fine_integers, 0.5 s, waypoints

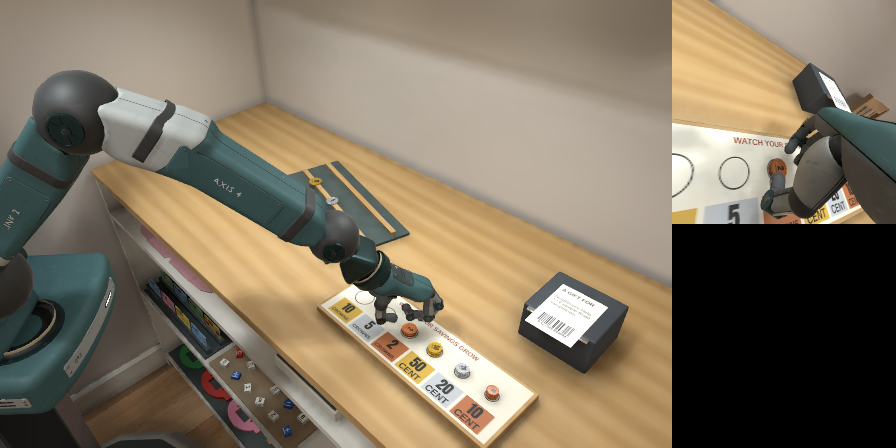R 688 35 32, 0 0 -100, 100 3 0, 18, tips 17 23 106, 17 70 108, 7 43 73. Camera 605 -563 694, -3 80 -60, 100 0 -6
68778,3501,3226,-21832,-22583,40,1819,1678,2339,10612,1690,6979,10759,667,4336,7327

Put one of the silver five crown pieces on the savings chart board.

59988,20804,4359,-18120,-25675,-73,1803,1670,2329,10607,1675,6985,10752,668,4357,7384
